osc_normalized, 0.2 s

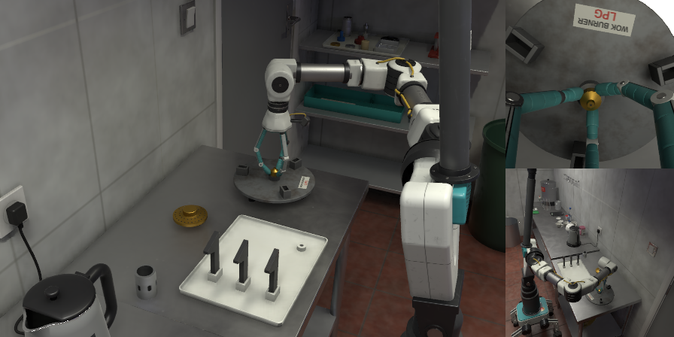R 540 -377 59, 0 0 -100, 19 98 0, 19, tips 0 -15 199, 16 4 199, -12 11 199. Base. Camera 37 989 897, 34 -80 -50, -92 -40 2

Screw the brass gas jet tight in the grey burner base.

[-0.004, -0.002, -0.001, 0.001, 0.001, -0.062, 0.96, 0.006, 0.002, -0.001, -0.006, 0.005, 0.000, -0.006, -0.015, 0.000, 0.000, 0.000, 0.000]
